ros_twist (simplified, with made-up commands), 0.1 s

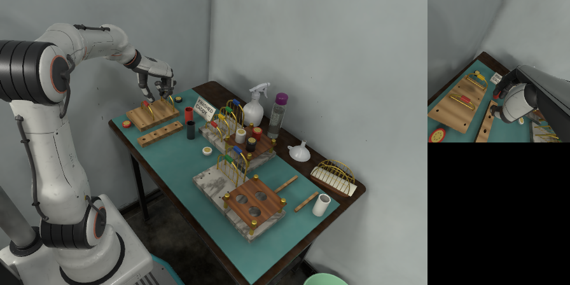R 518 352 171, 3 -2 -100, 100 -5 3, 29, tips 21 41 177, 34 91 178, 9 92 178, -14 57 94, -30 55 84. Base. Camera 44 -465 808, 51 52 -69, 75 -66 5

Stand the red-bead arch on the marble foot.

twist: {linear: {x: -0.026, y: 0.182, z: -0.058}, angular: {x: 0.00, y: 0.00, z: 0.00}}
gripper: {position: 0.029}
thumb: {thumb_x: 0.000, thumb_y: 0.000, thumb_z: 0.000}
index: {index_x: 0.000, index_y: 0.000, index_z: 0.000}
middle: {middle_x: 0.000, middle_y: 0.000, middle_z: 0.000}
ring: {ring_x: 0.000, ring_y: 0.000, ring_z: 0.000}
little: {little_x: 0.000, little_y: 0.000, little_z: 0.000}
cmd_vel: {linear: {x: 0.000, y: 0.000}, angular: {z: 0.00}}
